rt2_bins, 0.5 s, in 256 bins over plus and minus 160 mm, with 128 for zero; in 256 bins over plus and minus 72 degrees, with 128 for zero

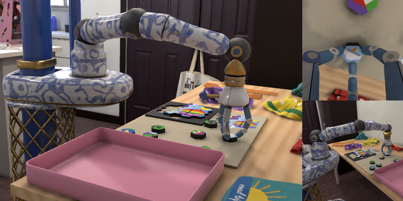R 624 -286 33, 2 1 -100, 36 93 1, 37, tips 0 -28 147, 24 14 147, -21 12 147. Base. Camera 565 -1330 382, -18 95 -24, 98 19 3

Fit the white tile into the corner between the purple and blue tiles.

0 127 128 136 128 128 128 233 128 132 127 123 125 126 131 126 126 128 128 128
